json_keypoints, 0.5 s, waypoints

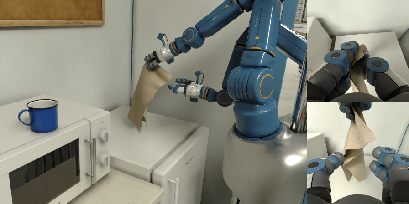R 368 296 1129, 71 70 6, 71 -71 0, 45, tips 0 -34 116, 15 33 117, -15 33 117. L 448 391 1219, 58 61 -54, 71 -71 -3, 0, tips 0 5 117, 19 -7 119, -17 -10 120. Camera -715 722 1426, 91 -27 -31, -27 -96 5
{"right": {"points": [283.1, 211.9, 1122.0, 345.1, 319.4, 1128.7, 390.7, 273.6, 1128.7], "thumb": [0.0, -34.4, 115.9], "index": [15.0, 33.3, 117.2], "middle": [-15.0, 32.6, 117.1]}, "left": {"points": [378.7, 318.6, 1283.9, 455.6, 384.3, 1218.5, 441.4, 398.5, 1219.2], "thumb": [0.0, 5.5, 116.5], "index": [19.2, -6.7, 118.9], "middle": [-17.0, -9.6, 120.3]}}

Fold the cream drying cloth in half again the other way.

{"right": {"points": [288.8, 204.7, 1121.6, 348.2, 313.6, 1128.3, 395.0, 268.9, 1128.2], "index": [15.0, 33.4, 117.2], "middle": [-15.0, 32.6, 117.0]}, "left": {"points": [375.9, 318.6, 1283.7, 455.9, 387.3, 1225.4, 441.6, 401.3, 1225.7], "thumb": [0.0, -10.9, 103.9], "index": [15.0, 6.3, 111.2], "middle": [-15.5, 7.6, 110.2]}}
